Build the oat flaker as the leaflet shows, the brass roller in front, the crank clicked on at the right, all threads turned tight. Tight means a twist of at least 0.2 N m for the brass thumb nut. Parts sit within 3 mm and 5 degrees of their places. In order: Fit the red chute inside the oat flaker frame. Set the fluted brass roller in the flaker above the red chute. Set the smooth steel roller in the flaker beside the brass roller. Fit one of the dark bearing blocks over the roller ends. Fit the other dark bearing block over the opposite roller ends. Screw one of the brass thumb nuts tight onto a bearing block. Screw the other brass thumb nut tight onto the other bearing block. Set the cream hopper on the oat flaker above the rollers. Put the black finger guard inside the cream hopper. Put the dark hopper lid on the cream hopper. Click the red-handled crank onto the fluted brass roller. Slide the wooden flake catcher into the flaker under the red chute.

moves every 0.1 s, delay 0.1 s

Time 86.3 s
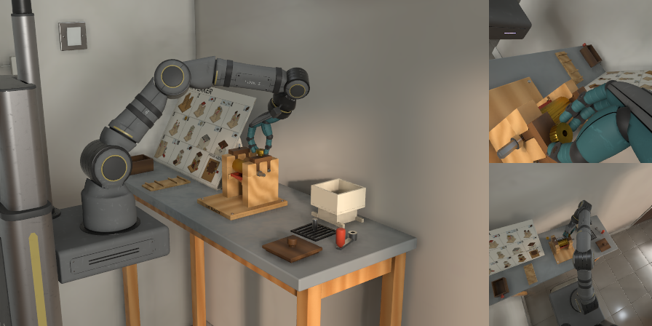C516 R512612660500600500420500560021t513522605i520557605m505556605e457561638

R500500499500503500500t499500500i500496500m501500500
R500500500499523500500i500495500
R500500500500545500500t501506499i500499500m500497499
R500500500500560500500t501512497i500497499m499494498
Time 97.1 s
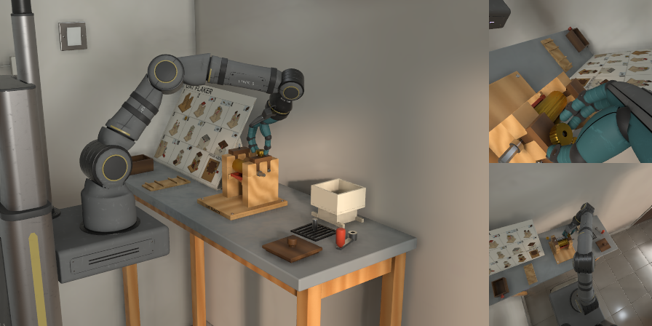C516 R512612660501600500424500565026t513520605i520559605m506559606e456560638

Rt500505500i500495500m500494500
Rt500502500i500495500m500499500
Ri500499500m500498499
Rt501508498i500498499m499496498
Rt501512496i499496498m499493497
hold
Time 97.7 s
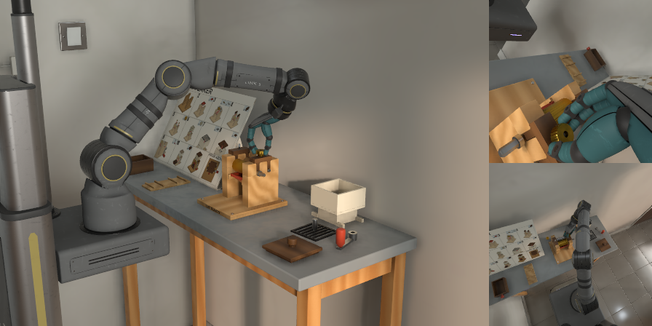C516 R512612660500600500420500560018t513524604i520554605m505555605e457561639

Rt501511497i499495499m500493498
R500500500500507500500
R500499500500527500500
R500499500500548500500e471476492
R500499500500561500500
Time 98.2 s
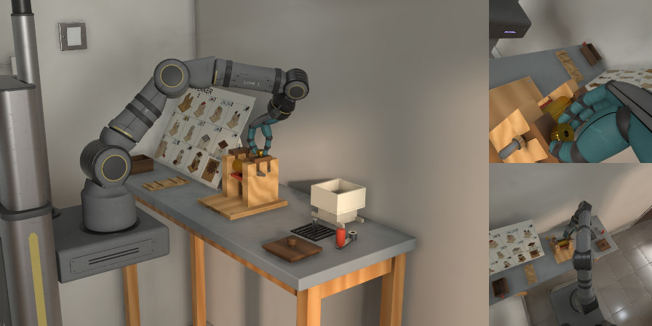C516 R512612660500600500433501574018t513524604i520554605m505555605e452556637

R500499500501565500500t500512497i500495499
R500499499501565500500t501514496i499494498m500492497
R501500499500565500500t501516495i499493498m500491497
R501500499500563500500
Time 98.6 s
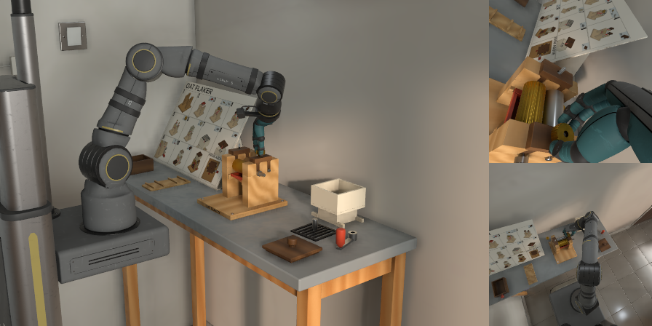C516 R511612660500600500509500600018t512524604i520554605m506555606e434546629

R501500499499560500500
R501500499500554499500m499490496
R501500499500548499500
R501499499500544499500
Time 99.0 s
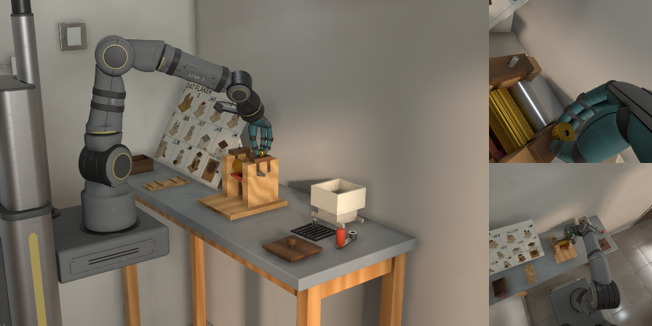C516 R511612660499600500574501567018t512525604i520554605m506556606e422543617

R501500499499544500500
R501500500499544499500
R501500499499547499500
R502499499499553499500
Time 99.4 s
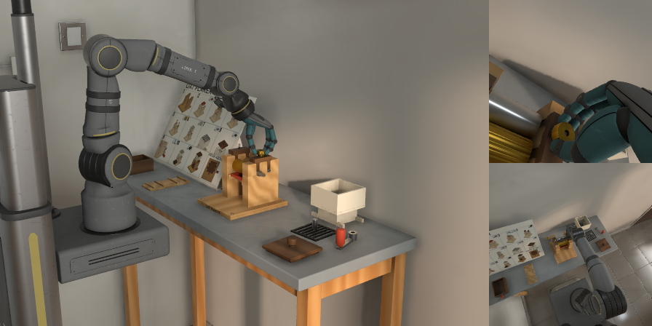C516 R511612661499600501598501518018t512525604i520554605m506556606e421542617

R502499499498560500500
R502499498498565500500
R502499498498566500500
R501499498499566499500
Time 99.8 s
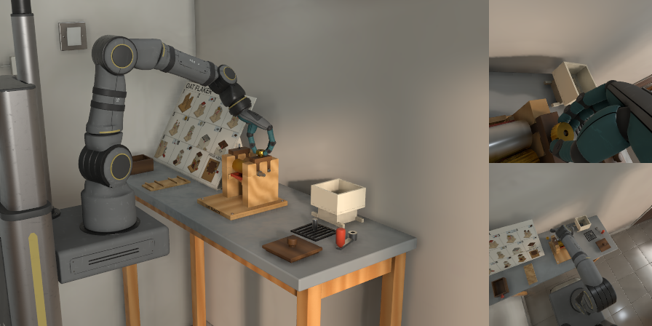C516 R512612661499600501584501445018t513524604i520554605m506555606e429545630

R501499498499566500500e533523548
R501499498499566500500
R500499499499560500500t501512497i499495499m499494498
R500500499499539500500t500504499i500499499m500498499
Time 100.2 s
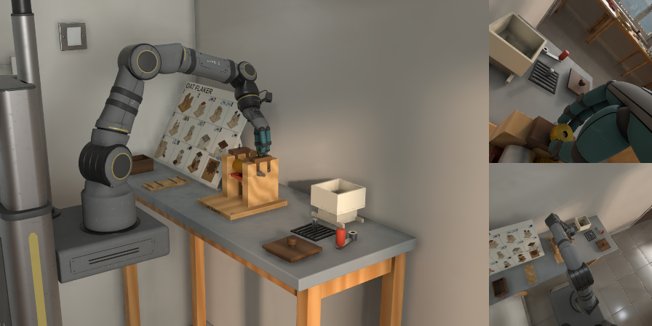C516 R512612660500600500515500401018t513523604i520553605m506554605e441554646

R500500499500518500500t500499500i500501500m500501500
Ri500502500m500502500
R500499499500495500500t500499500i500502500m500502500
R500500499500474500500t500498500i500503500m500503500
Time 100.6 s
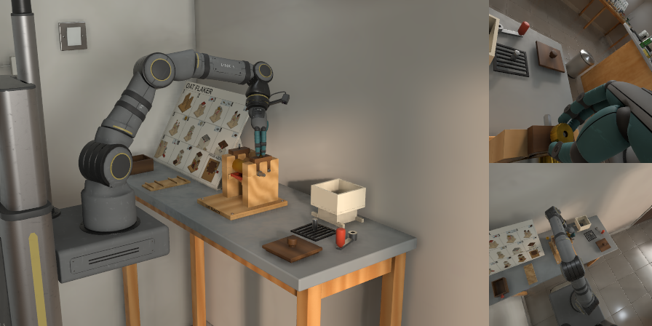C516 R512612660500600500490500400022t513521604i520555605m506556606e444557648

R500500500500453500500t501496500i500504500m500504500
R500499500500439500500
R500499500500435500500i500503500m500502500
R500499500500434500500t499500500
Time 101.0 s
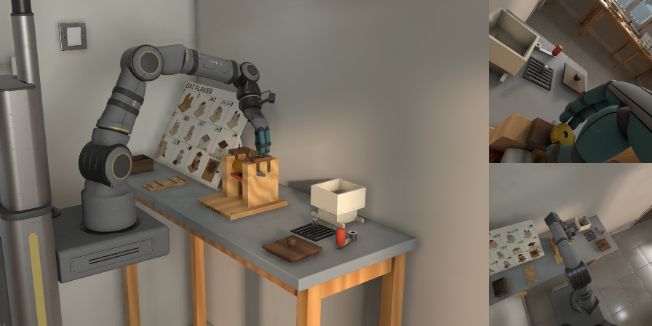C516 R512612660500600500546500411029t513518604i520559605m506560606e433547637

R499500501500434500500t499500500
R499500501500434500500
R499500500500436500500
R500499499501442500500
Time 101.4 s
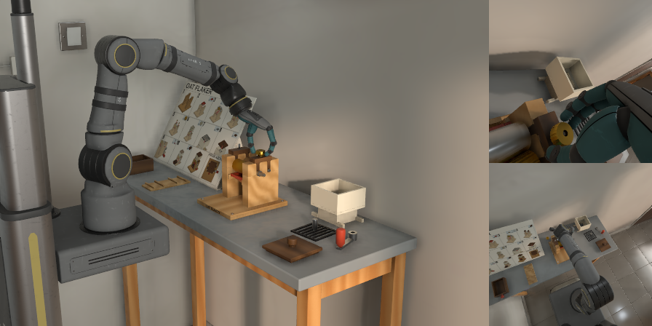C516 R512613660499600499597500475030t513518604i520560605m506561606e423543621

R500499499501449500500
R501499499501454500500
R502499499501456500500
R502499499501457500500
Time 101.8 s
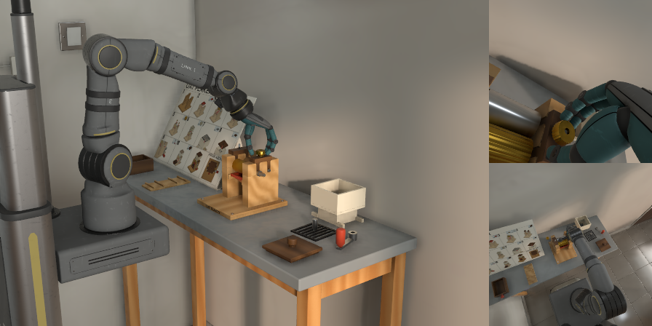C516 R511613660499600499592501539030t513518604i520560605m506561606e421542616

R502499500501455500500
R501499500501449500500
R502499500501443499500e531509539
R502498501502438499500
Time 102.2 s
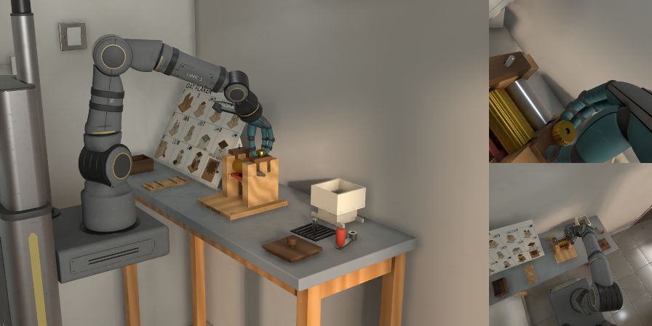C516 R511613660499600499554502584030t513518604i520560605m506561606e428544624

R502499501501436500500
R501500500501435501500
R500501499500434501500
R500501499500434501500
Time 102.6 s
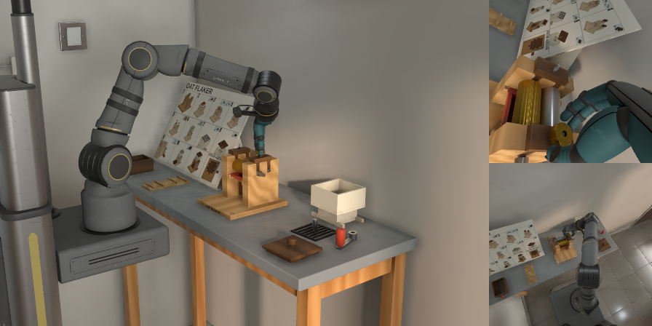C516 R512612660501600500476501597030t513518604i520560605m506561606e446552636

R500502499500438501500t500503500i500498500m500496499
R500502498500458502500t500505500i500496500m500494499
R500501498500480501500t500505500i500496500m500494500
Rt500504500i500496500m500495500
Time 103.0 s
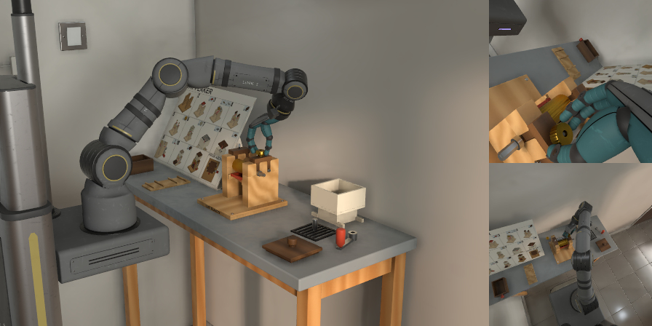C516 R512612660500600500421500561024t513521604i520558605m506557605e457561639

R500500499499503500500t500504500i500496500m500501500e499501503
R500500500499523500500t500499500i500496500e488490500
R500500500500545500500t500502499i500499500m500497499
R500499500501560500500t501508498i499498499m499493498
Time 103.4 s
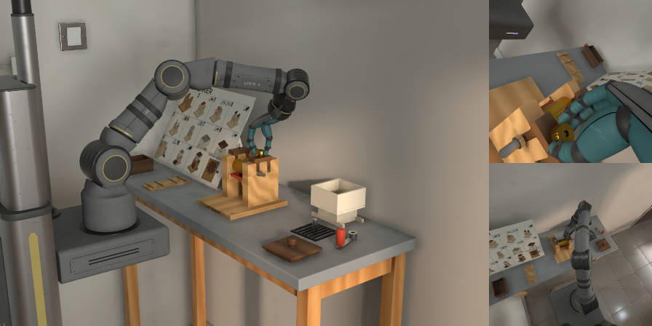C516 R512612660500600499431501572021t512522605i520554605m506557605e453558639

R500499500501564500500t501513497i499496499m499492498
R500499500500565500500t502514496i499494498
R500499500500565500500t502515496i499493498m500492498
R500499500500562500500t502515495m500492497
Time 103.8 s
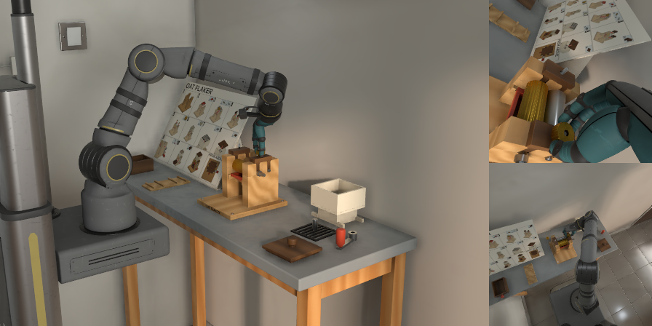C516 R511613660500600499505501600018t513524604i520554605m505555605e435546631

R500500499500559500500
R500500499500554500500
R501499500500549499500
R501499500500545499500t501512496i498492497m500490496
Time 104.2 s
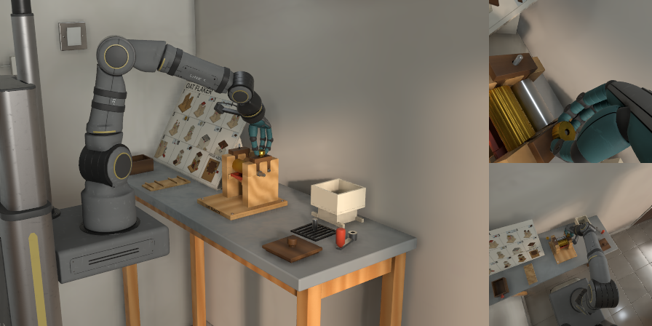C516 R511613660498600500571501570017t513526604i520555605m505556606e423543617

R501499500499543499500
R501499500499544499500
R501499500499545499500
R502499500499551499500
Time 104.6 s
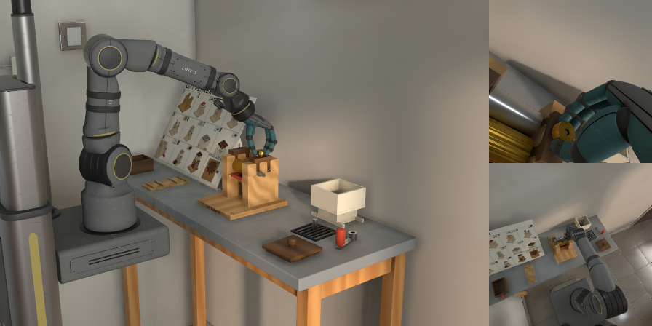C516 R511613660499600501598501522017t513525604i520555605m505556605e421542617

R502499499499558499500
R502498499498564499500
R502498499498566500500
R502498499499566500500
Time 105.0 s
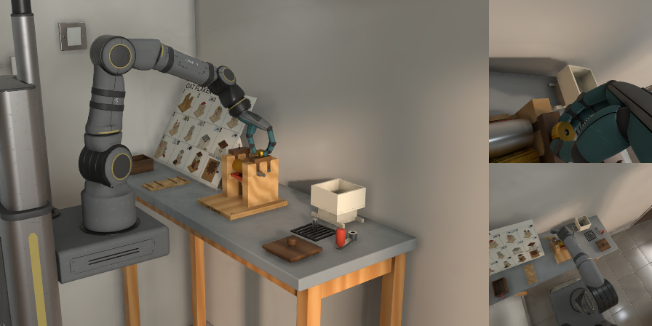C516 R512613661500600501587501451018t513524604i520555605m505555605e428544629

R501499498499566500500
R501499498499566500500
R501499499499564500500t501513497i500495499m500494498
R500499499499546500500t500506499i500498500m500498499
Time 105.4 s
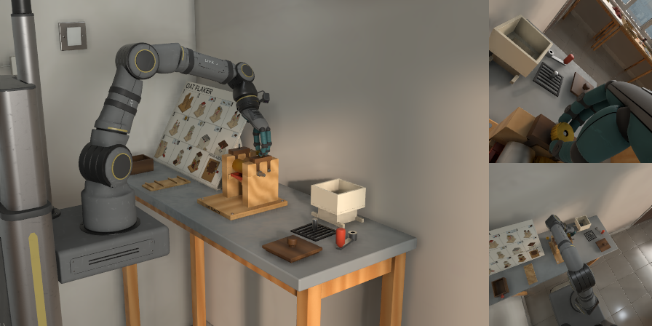C516 R512613660500600501521501402018t513523604i519554604m505554605e440554645

R500499499499524500500t501500500i500501500m500501500
Rt500499500i499501500m500501500
Rt500498500i499502500m500501500
Rt500498500i500502500m500502500
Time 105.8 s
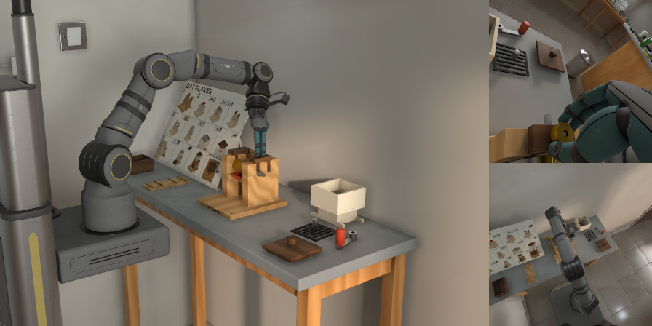C516 R512613660500600499490499401021t513521604i520555605m506556605e444557648

Rt500498500i500503500m500503500
Ri500502500
R501499499501498500500m500503500
R501499500501481500500t500499500i500501500
R500500500500459500500i501502500
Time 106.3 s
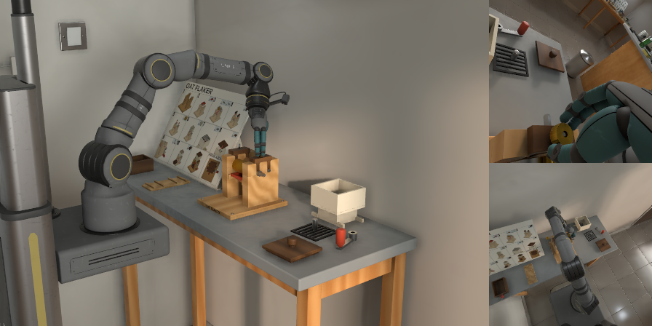C516 R512612660500600500492500400027t512519604i519558605m506559605e443556647

R499500500500442500500t500499500
R499499500500436500500
R500499500500434500500
R500500500500435500500
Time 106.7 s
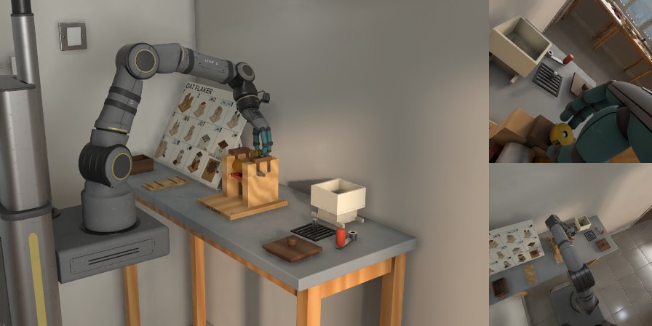C516 R512612660500600500559500419029t512519604i520560605m506560605e431546634

R499500500500435500500
R499500500500435500500
R500499500501440500500
R501499499501447500500
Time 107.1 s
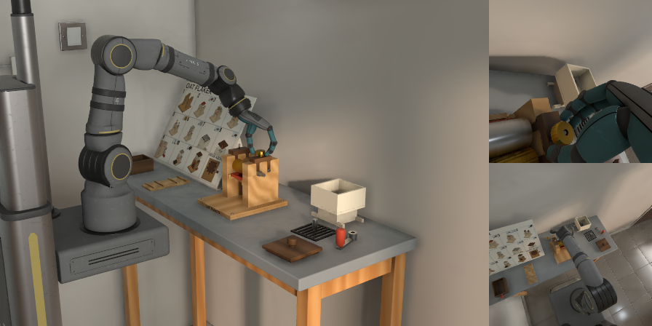C516 R511613660499600499599501489029t512519604i520560605m506560605e422543619

R501499499501452500500
R502499498501455500500
R502499498501456500500
R502499499501456500500
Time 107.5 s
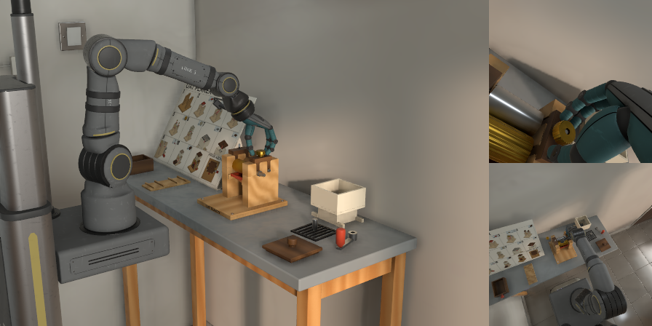C516 R511613660499600499587501549029t512519604i520560605m506560605e422543616

R501499500501451500500
R501499501501446500500e528507538
R502499501502441500500
R502498501502437499500
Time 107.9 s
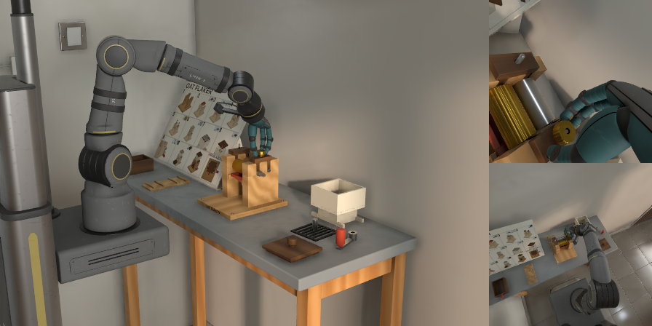C516 R511613660499600499542502591029t512519604i520560605m506560605e431545628

R502499500501435500500
R501501499500434501500
R500502499500434501500
R500502498500435502500t500501500m500499500e544536516
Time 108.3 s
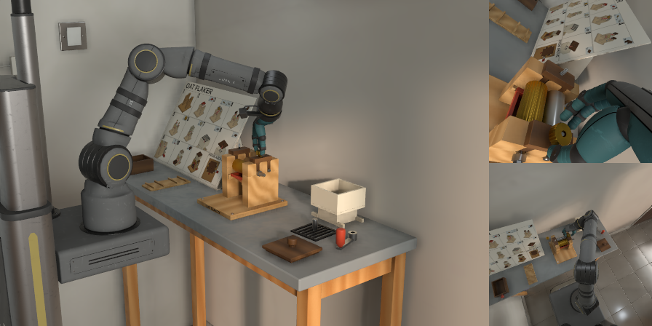C516 R512612660501600500462501593029t512519604i520560605m506560605e449555638

R500501498500451502500t500505500i500494500m500495500
R500501499i500491500
Rt500505500i500496500m500495500
Rt500499500i499500500m500495500
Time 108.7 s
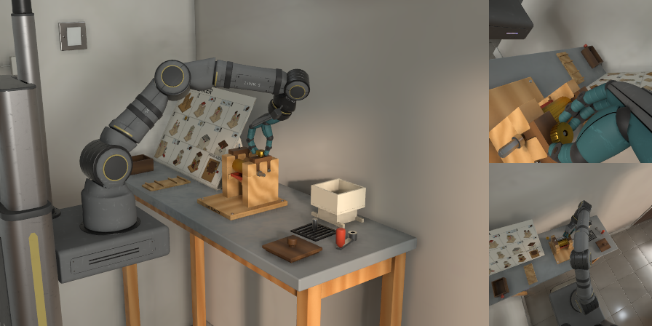C516 R512612660500600500420500560021t512522604i521555605m506556605e457562641

R500500499500516500500t501504499i499499500m500498499
R500500500500539500500t502510498i499495499m500496498
R500500499500557500500
R500499500500564500500t501510498m499495498e455468487
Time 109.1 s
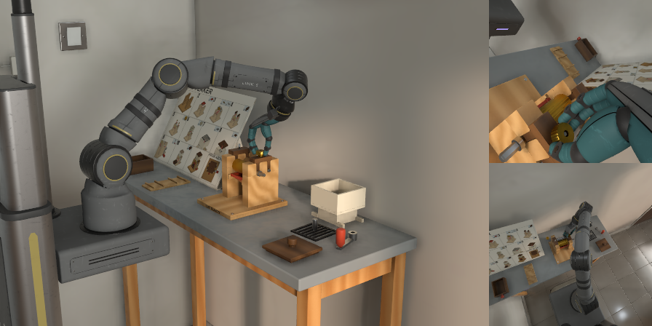C516 R512613660500600500441500581019t512523604i520555605m506556605e450556638

R500499500500565500500t501511497i499494498m499494498
R500499500500565500500t501513496i499493498m499493497
R501499500500563500500t502514495
R501500499499560500500i499493498m500492497
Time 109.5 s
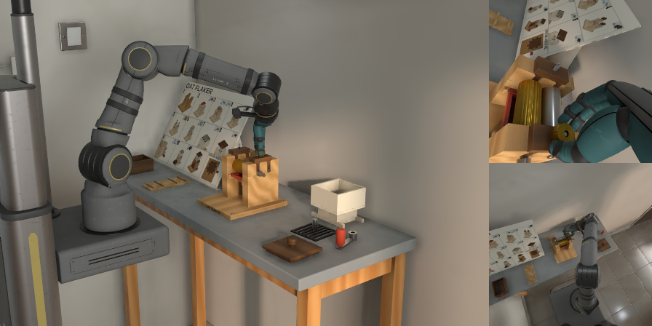C516 R511613660500600500520501598018t512524604i520554605m505555605e432545629

R501500499499556500500
R501500499500550499500t501513496
R501499500500546498500
R501499500500544498500
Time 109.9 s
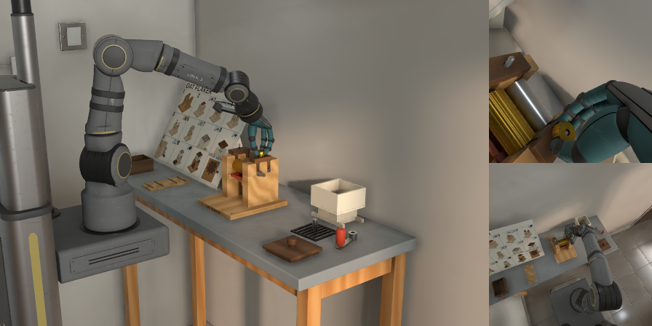C516 R511613660498600500578501563017t513525603i521555605m506556605e422543616

R502499500500544499500
R502499499499544500500
R502499499499549500500
R502499499498557499500
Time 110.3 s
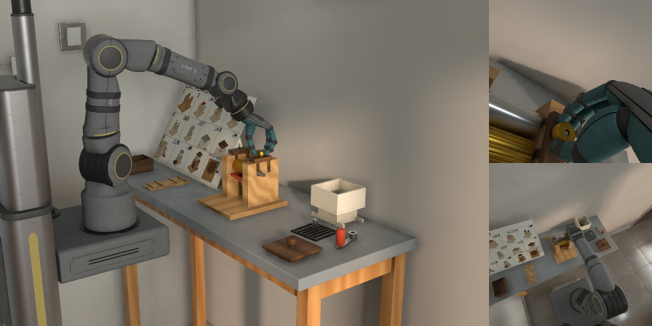C516 R511613661499600501599501512017t512525604i520555605m506556605e421542618

R502499498498563499500
R502499498498566499500
R502499498499566500500
R501499498499566500500
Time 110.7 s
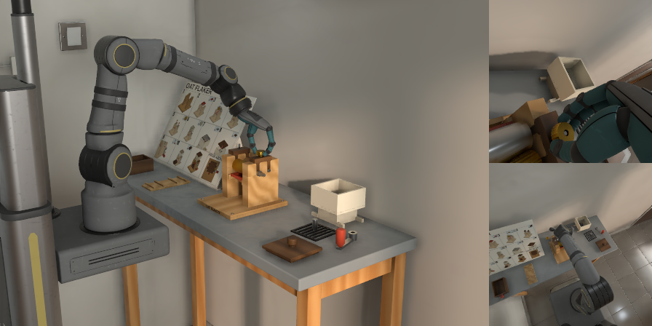C516 R512613661500600501578501438018t513524604i520554605m506555605e429545633

R501499498499565500500
R500499498499565500500
R500499498499553500500t500507498i499497499m500497499
R500499499500531500500t500501500i500501500m500501500
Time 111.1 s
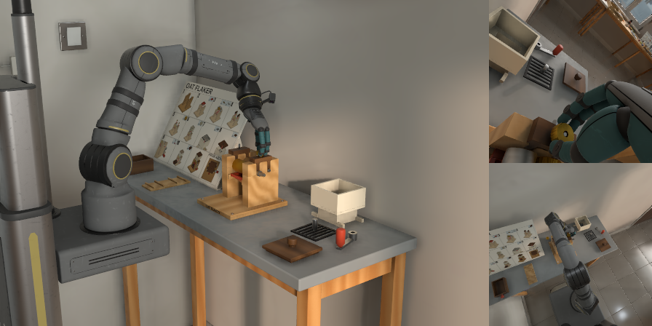C516 R512613660500600500507500400018t513524604i520554605m506555605e441556648

Rt500499500
R500500499t501499500i500502500m500502500
R500500499500488500500t501498500i500502500m500502500
R500500499500468500500t500498500i500503500m500503500
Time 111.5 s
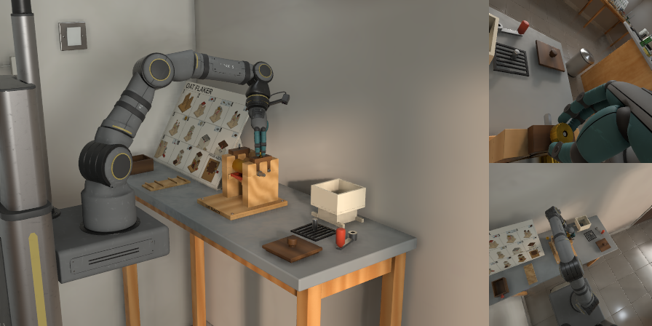C516 R512613660500600500490500400022t513521604i520556605m506557605e443557649

R500499500500451500500t500497500i500503500m500503500
R500499500500442500500
R500500500500440500500t500499500i500502500
R500500500500440500500i500502500
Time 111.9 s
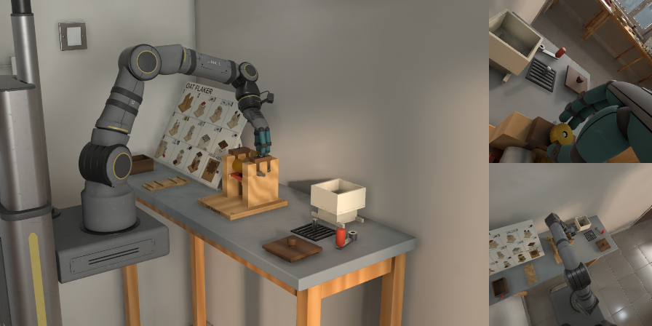C516 R512613660500600500549500413028t513519604i520559605m506560605e432547637

R500500500500441500500
R500499500500441500500
R499499500500443500500
R500499500501446500500
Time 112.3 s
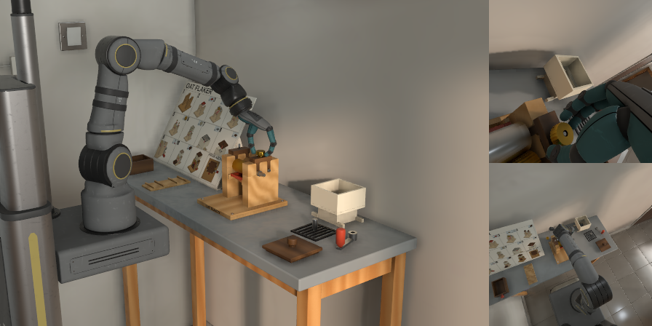C516 R512613660499600499596500470029t513518604i520560605m506560605e423543622

R500500499501450500500
R501500499501453500500
R501499498501456500500
R502499499501457500500
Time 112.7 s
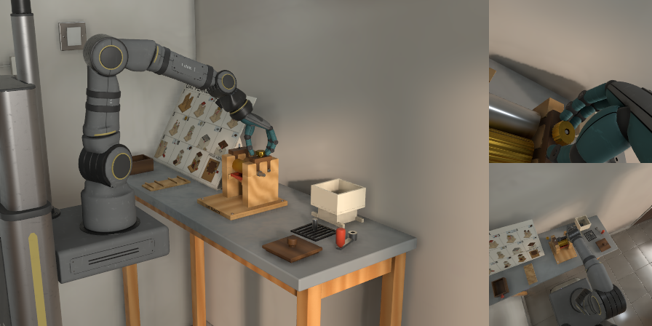C516 R511613660499600499594501533029t513518604i520560605m506560605e421542616

R502499499501456500500
R502499500500455500500
R502498500501450500500e522505537
R501498501501445500500
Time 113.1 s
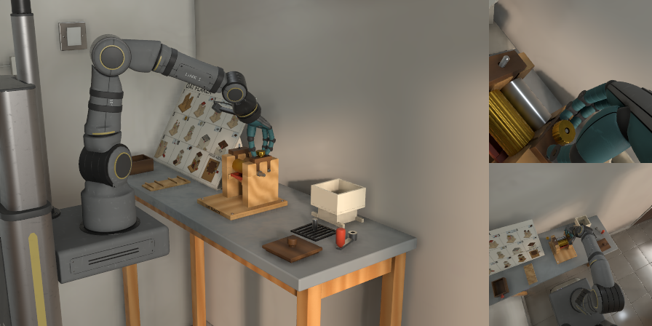C516 R511613660499600499562502578029t513518604i520560605m506560605e426543622

R501498501502441499500
R501500500501441500500
R501501500501455501500
R500502500501475501500
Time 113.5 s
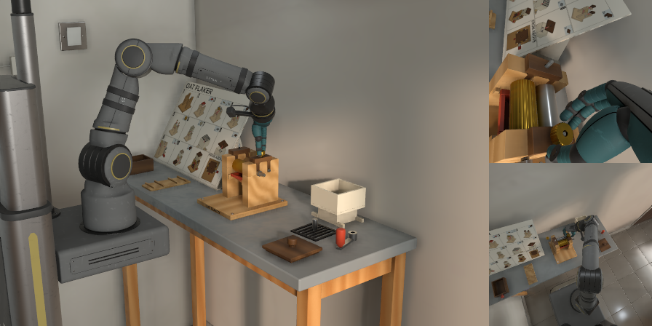C516 R512612660501600499495501600029t513518604i520560605m506560605e441550636

hold
R500500499
hold
Rt500501500i500499500m500499500
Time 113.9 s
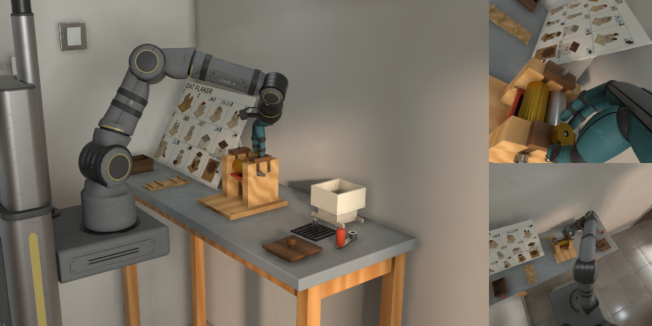C516 R511613660500600501482499598029t513518604i520560605m506560605e443551636

Rt500506500i500494500m500493500
Rt500511500i500488500m500489500
R501500500t500505499i499498499m500497499
Rt501514496i499495498m499494497
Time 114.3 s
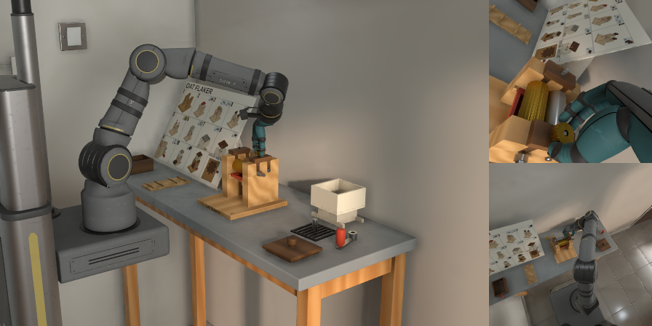C516 R512613660500600501482499598019t513523605i521554606m506555606e443551636

Rt503525490i498491496m499489494
hold
Rt502520493
Rt502520492i498490497
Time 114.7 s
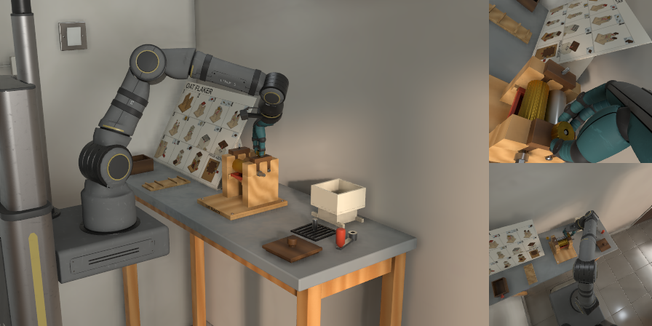C516 R512613660500600500482500598017t513525604i520554605m505555605e443551636

Rt502520493
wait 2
R500499500499501500500
R500499500499515500500
R501499500500535500500e471485488
R500499500500551500500
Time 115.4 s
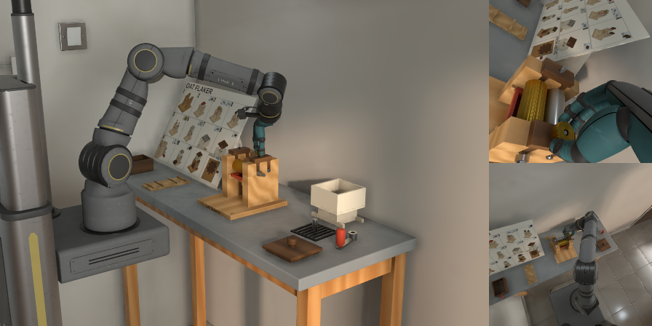C516 R512613660500600499500501600017t513525604i520554605m505555605e439549635

R500499500500558500500t501521492
R500500500500556500500t502524490i498489496m499488495
R501500499500551500500t502527488i498487496m499486494
R501500500500547499500t503528487i498486495m499485494
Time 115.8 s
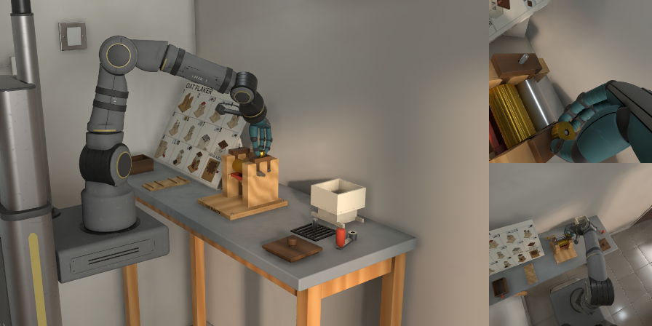C516 R511613660499600499565502576016t512526604i520555605m505555605e425543620

R502499500500545499500
R502499500500544499500
R502499500500545499500t503525489m501486494
R502499500500548499500t502519493i498490497m501490496
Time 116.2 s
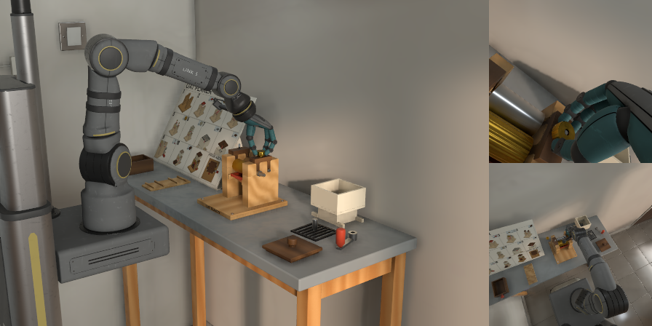C516 R511613660499600500595501530016t512526604i520554605m504555605e421542616

R502499499500552499500m501489496
R502499499500555499500
R502499498500556499500t505521492m500488495
R502499498500549499500t507525490i498489496m499486494
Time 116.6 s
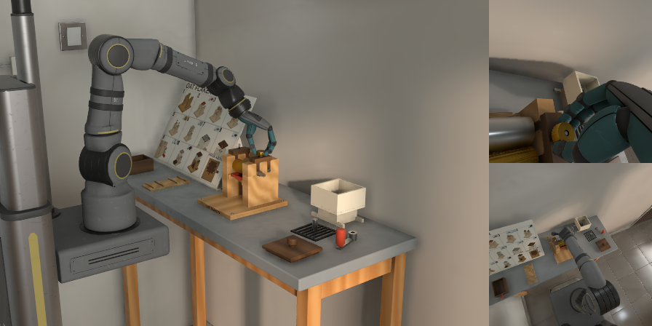C516 R512613661500600500593500464017t508525604i520553605m506556605e424543625

R501499498499541500500t509528488i498488496m498485493
R501499499500534500500t511529487
R501499499500532500500t512529487i497487496
R501499499500532500500t514529487e517511522
